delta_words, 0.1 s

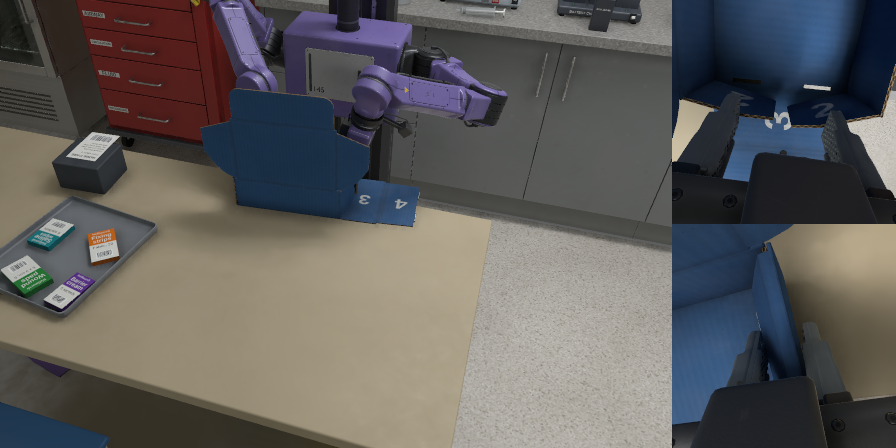R -204 827 1152, -12 88 -46, -96 1 28, 32. L 39 778 1119, -20 98 5, 28 1 96, 71. Base. Camera 1716, 0 64 76, 100 0 0

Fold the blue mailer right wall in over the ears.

R left 9 down 10 away 3 tipaway 5 close 10 L left 1 down 6 near 1 tipaway 0 open 1 B500500500
